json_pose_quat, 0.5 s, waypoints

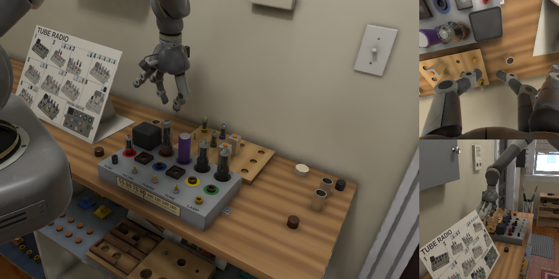R 581 310 165, 6 6 -100, -10 99 6, 30, tips 0 -28 176, 30 125 157, 0 26 178, -30 123 159. Base. Camera 53 -463 610, 57 63 -52, 77 -63 7
{"arm": {"position": [0.581, 0.310, 0.165], "rotation": [0.031, -0.051, 0.998, 0.030], "gripper": 0.030, "thumb": [0.000, -0.028, 0.176], "index": [0.030, 0.125, 0.157], "middle": [0.000, 0.026, 0.178], "ring": [-0.030, 0.123, 0.159]}, "base": [0.000, 0.000, 0.000]}

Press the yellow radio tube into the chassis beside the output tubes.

{"arm": {"position": [0.711, 0.304, 0.120], "rotation": [0.057, -0.175, 0.982, 0.040], "ring": [-0.030, 0.125, 0.156]}}
